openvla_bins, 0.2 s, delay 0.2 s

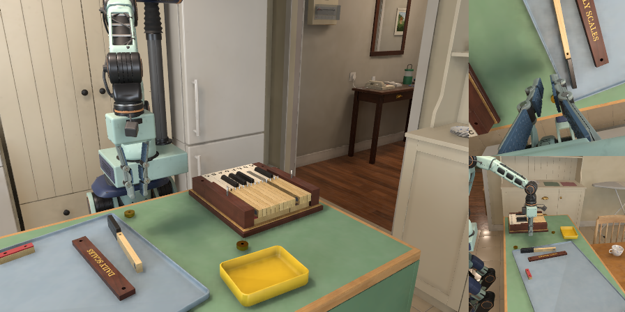R -233 76 861, 0 94 33, -84 18 -51, 17. Base. Camera 472, 0 -95 -32

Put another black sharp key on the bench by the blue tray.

169 118 152 128 128 128 30 128 128 128
